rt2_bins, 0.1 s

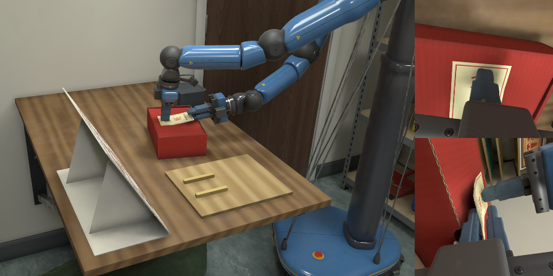R 630 200 99, 94 29 -17, 17 5 98, 12. L 717 224 93, 10 -15 -98, 27 -95 18, 0. Base. Camera 555 1663 738, 1 -90 -44, -100 -3 5

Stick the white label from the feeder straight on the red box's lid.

0 127 128 128 128 128 128 222 128 128 128 128 128 128 254 128 128 128
